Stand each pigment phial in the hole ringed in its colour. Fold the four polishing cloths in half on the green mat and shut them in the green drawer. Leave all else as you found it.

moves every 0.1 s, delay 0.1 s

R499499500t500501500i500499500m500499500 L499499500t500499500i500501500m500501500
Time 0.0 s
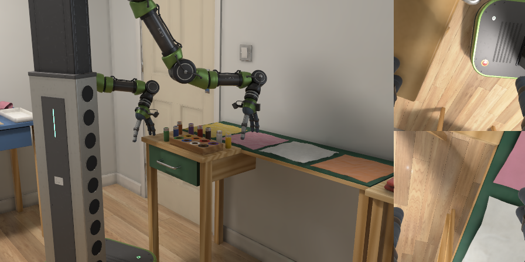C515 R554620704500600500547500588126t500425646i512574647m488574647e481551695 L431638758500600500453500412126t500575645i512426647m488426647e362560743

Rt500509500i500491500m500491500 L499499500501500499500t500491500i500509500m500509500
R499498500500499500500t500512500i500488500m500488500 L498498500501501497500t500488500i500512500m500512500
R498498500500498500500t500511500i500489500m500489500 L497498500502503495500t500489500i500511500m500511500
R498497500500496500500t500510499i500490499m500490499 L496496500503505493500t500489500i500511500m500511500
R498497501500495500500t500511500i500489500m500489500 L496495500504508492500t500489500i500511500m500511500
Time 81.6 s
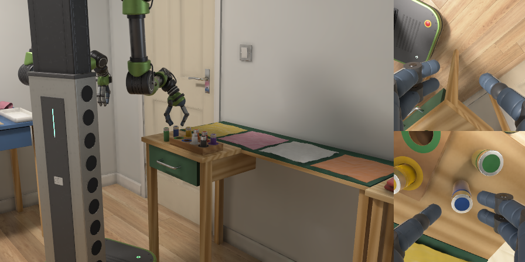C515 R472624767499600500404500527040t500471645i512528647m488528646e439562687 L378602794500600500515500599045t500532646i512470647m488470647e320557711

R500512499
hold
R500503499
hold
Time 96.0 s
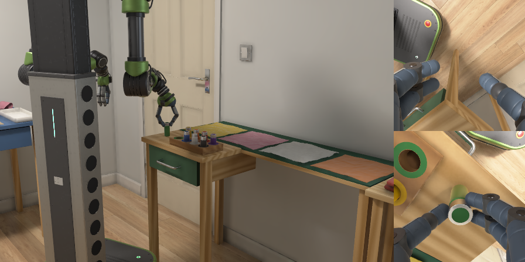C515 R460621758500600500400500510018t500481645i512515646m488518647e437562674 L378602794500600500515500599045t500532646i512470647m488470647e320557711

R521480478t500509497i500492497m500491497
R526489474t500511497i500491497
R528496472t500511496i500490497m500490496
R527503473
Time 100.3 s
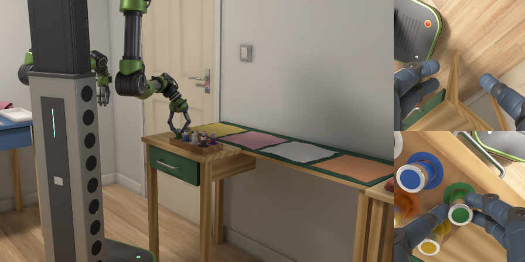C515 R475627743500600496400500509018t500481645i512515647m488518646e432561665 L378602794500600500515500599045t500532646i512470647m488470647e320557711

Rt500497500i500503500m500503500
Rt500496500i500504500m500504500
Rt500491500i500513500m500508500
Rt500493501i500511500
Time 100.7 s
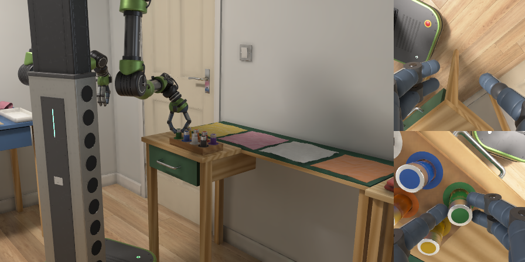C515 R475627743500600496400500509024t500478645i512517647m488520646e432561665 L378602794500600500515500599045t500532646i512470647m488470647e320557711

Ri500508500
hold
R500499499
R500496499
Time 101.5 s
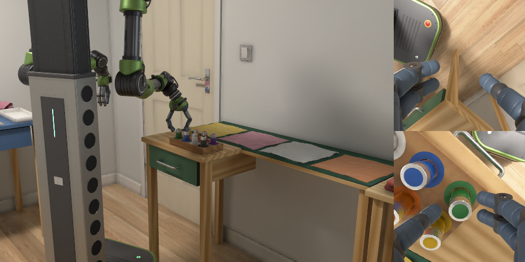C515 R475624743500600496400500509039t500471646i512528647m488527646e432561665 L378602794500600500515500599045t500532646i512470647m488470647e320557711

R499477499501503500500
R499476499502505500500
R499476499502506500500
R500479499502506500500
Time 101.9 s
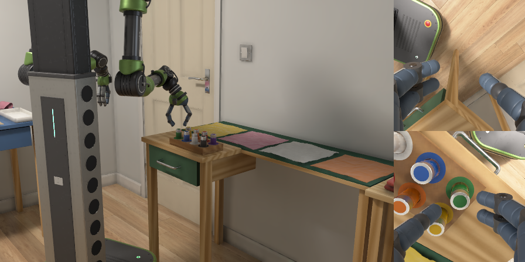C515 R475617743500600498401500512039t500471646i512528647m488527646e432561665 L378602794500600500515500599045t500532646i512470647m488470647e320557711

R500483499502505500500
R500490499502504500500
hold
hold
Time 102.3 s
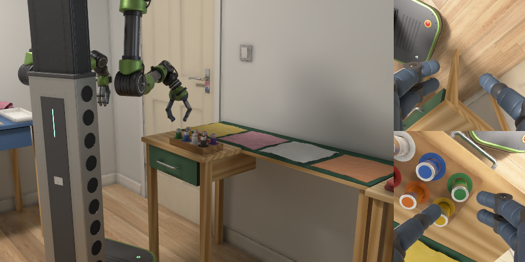C515 R475612743500600500402500517039t500471646i512528647m488527646e432561664 L378602794500600500515500599045t500532646i512470647m488470647e320557711

R500499500
hold
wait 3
B494502494
B482505482
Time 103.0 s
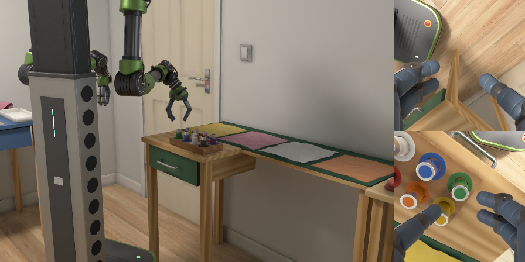C515 R475612743500600500402500518039t500471646i512528647m488527646e432561664 L378602794500600500515500599045t500532646i512470647m488470647e320557711

B468508468
B456512456
B447515446
B441517440
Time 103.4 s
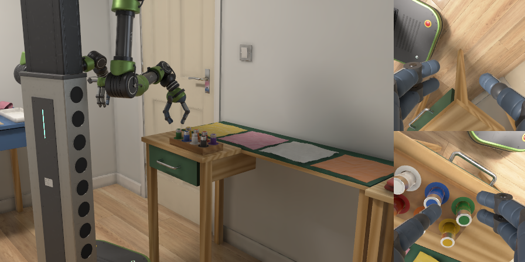C515 R472612727499600500403500526039t500471646i512528647m488527646e421561651 L379602785499600499523501597045t500532646i512470647m488470647e313557707

B439518438
B441518440
B447516444
B455513452
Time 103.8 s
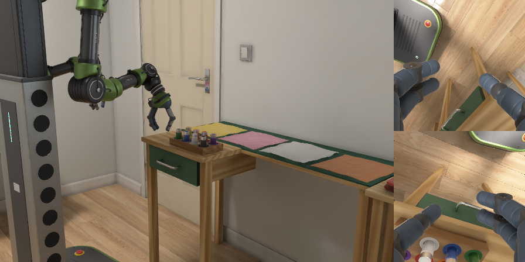C515 R457612691500600501409500543039t500471646i512528647m488527646e395561627 L376602765500600500539500592045t500532646i512470647m488470647e299557700

B465510463
B478506477
B491502491
hold
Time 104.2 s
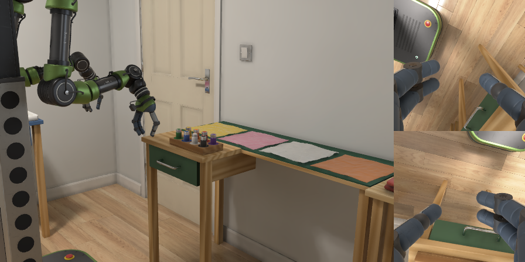C515 R444612671500600501415500552039t500471646i512528647m488527646e376561614 L372601754500600500550500587045t500532646i512470647m488470647e289557698

hold
hold
hold
hold
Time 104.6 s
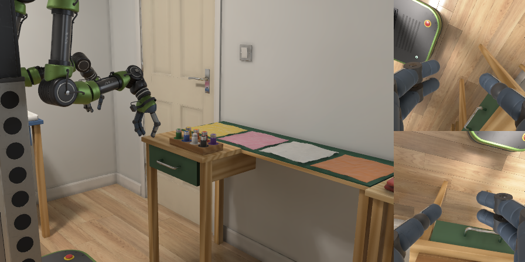C515 R446612672500600500415500553039t500471646i512528647m488527646e376561614 L374602754500600500550500587045t500532646i512470647m488470647e289557698

B500500500
R499504500e500505500 L499504500e500505500
R501513501e500513500 L501513501e501513500
R501523501e500521500 L501522501e500521500
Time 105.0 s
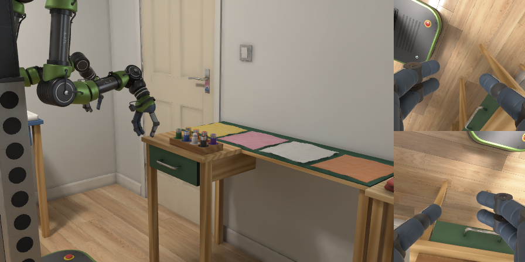C515 R445612671500600500415500553039t500471646i512528647m488527646e376561614 L373602754500600500550500587045t500532646i512470647m488470647e289558698

R500530500e500526500 L500530500e500526500
R499533499e500528500 L499533499e499528500
R499531499e500529500 L499532499e499528500
R499530499e500529500 L499530499e499528500
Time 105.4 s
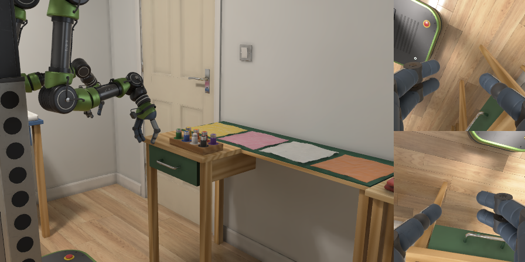C515 R445621672500600500415500553039t500471646i512528647m488527646e376568614 L373610754500600500550500587045t500532646i512470647m488470647e289565698

R500528500e500529500 L500528499e500529500
R500528500e500529500 L500528500e500529500
R500527500e500529500 L500527500e500529500
R500525499e500529500 L500525500e500529500
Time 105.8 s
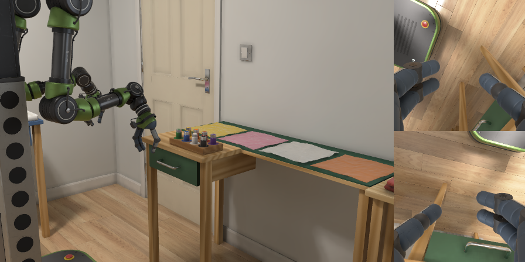C515 R445630672500600500415500553039t500471646i512528647m488527646e376577614 L373620754500600500550500587045t500532646i512470647m488470647e289574698

R499518499e500526500 L499518499e501526500
L499510499
R499504500
hold
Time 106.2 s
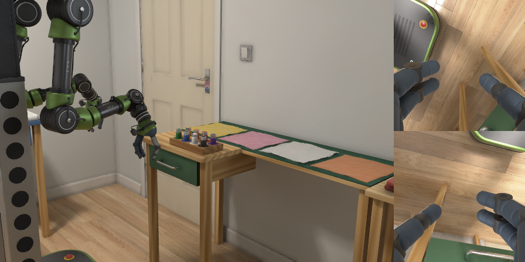C515 R445637672500600500415500553039t500471646i512528647m488527646e376585614 L373626754500600500550500587045t500532646i512470647m488470647e289582698

L500501500
hold
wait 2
R500500500501501500500t500498500i500502500m500503501
R500501501
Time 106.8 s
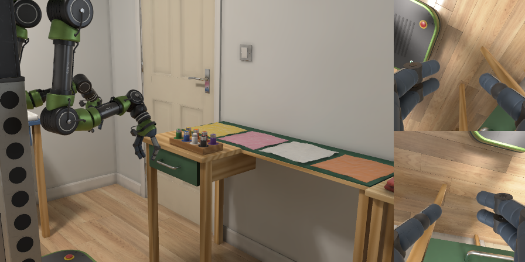C515 R445637672500600500415500553039t500471646i512528647m488527646e376586614 L373627754500600500550500587045t500532646i512470647m488470647e289582698

R500501502503503500500m500502500
R499502504504505500500
R499503506507507500500
R499505508508509501500
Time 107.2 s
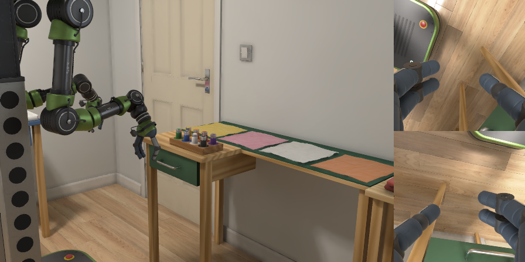C515 R445637672500600503416498555043t500469646i512529647m488529647e376586614 L373627754500600500550500587045t500532646i512470647m488470647e289583698

R499506510510511501500
R499507512512513501500
R499508514514515501500
R498509515515517501500
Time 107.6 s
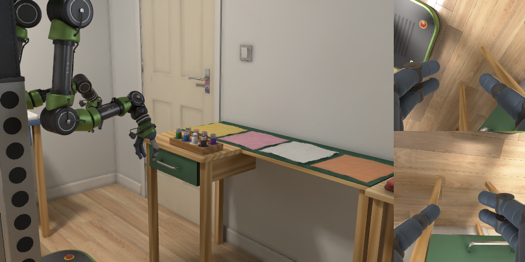C515 R445639676500599513423492563043t500469646i512530647m488529646e376586614 L373627754500600500550500587045t500532646i512470647m488470647e289583698

R498509516516518501500
R498509516516518501500
R498510517517518501500
R498510517517518501500
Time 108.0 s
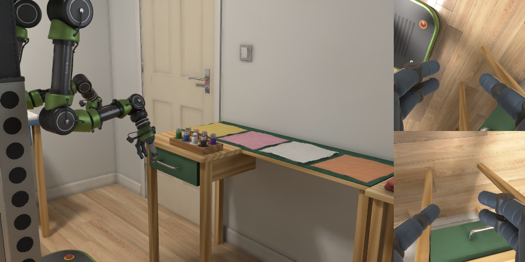C515 R445642681503596529436480574043t500469646i512530647m488530646e375586614 L373627754500600500550500587045t500532646i512470647m488470647e289583698

R498510517517518501500
R498510517517518501500
R497510517517519501500
R497510517517519501500
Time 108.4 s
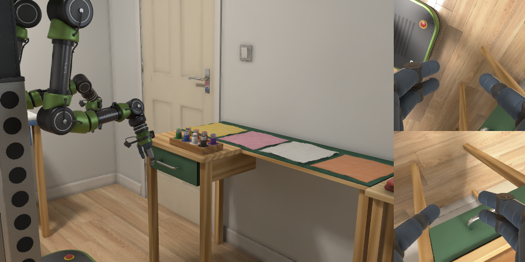C515 R445645687509589545452465580043t500469646i512530647m488530646e373585613 L373627754500600500550500587045t500532646i512470647m488470647e289583698

R497510518517519501500
R497510518517518501500
R497511518517518502500
R497510517517518502500
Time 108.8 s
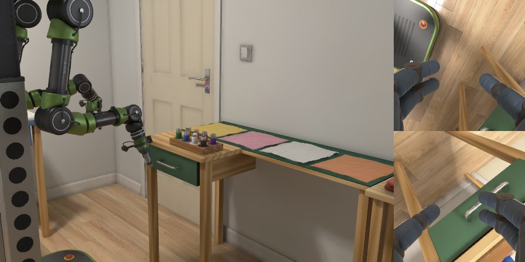C515 R444648693519580557469449580043t500469646i512530647m488530646e372585611 L373627754500600500550500587045t500532646i512470647m488470647e289583698

R498510517517518502500
R497510518517518501500
R497511518517518501500
R497511518517518501500
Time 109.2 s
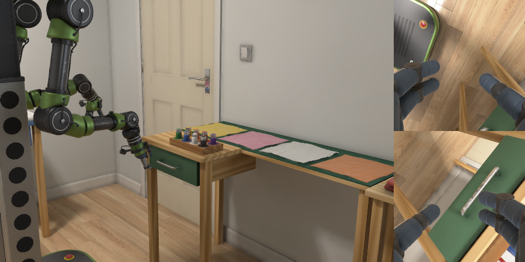C515 R444651699530569566485435574043t500469646i512530647m488530646e372584609 L373627754500600500550500587045t500532646i512470647m488470647e289583698

R497511518517518501500
R498511518516518501500
R499510519517518501500
R500510519517518502500
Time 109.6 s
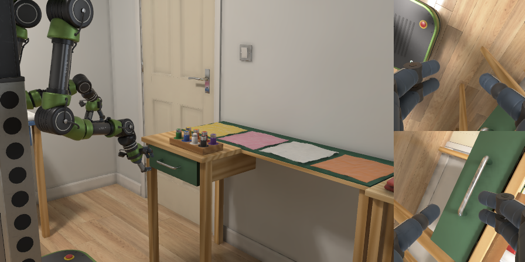C515 R443655705543556570500422563043t500469646i512530647m488530646e374584608 L373627754500600500550500587045t500532646i512470647m488470647e289583698

R501510519517519502500
R503510519517519501500
R504510518517518501500
R506509518517518501500
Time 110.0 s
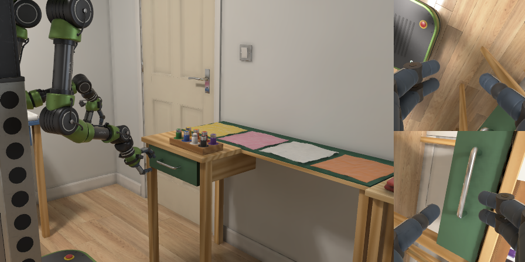C515 R444658711557544569512412546043t500469646i512530647m488530646e378585610 L373627754500600500550500587045t500532646i512470647m488470647e289582698

R507509517516518502500
R508509517515517502500
R509508515512513501500
R509506513
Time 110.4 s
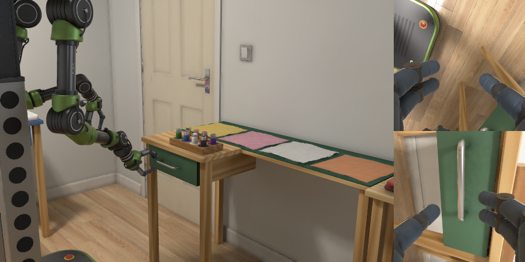C515 R446661717569533564521406526043t500469646i512530647m488530646e382587615 L373627754500600500550500587045t500532646i512470647m488470647e289582698

R509505511
R508504509
R508504507
R506503505
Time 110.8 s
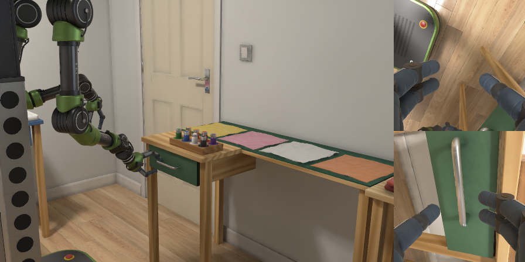C515 R450662721574529561522404519043t500469646i512530647m488530646e384587620 L373627754500600500550500587045t500532646i512470647m488470647e289582698

R505502504
hold
hold
hold
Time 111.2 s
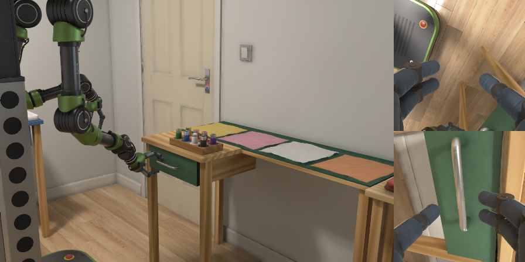C515 R451663723573529561522404519043t500469646i512530647m488530646e385587623 L373627754500600500550500587045t500532646i512470647m488470647e289582698

hold
R502500501
R505501504
R509503507
R511504509
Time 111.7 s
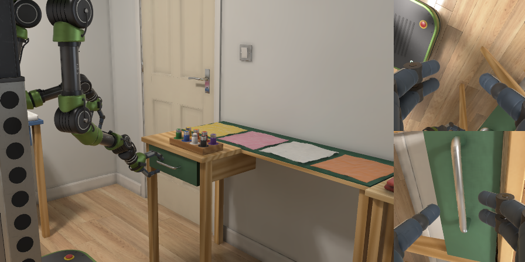C515 R452664723573529561522404519043t500469646i512530647m488530646e386588623 L373627754500600500550500587045t500532646i512470647m488470647e289582698

R513504510500501500500
R514504511
R514505511
R513504511
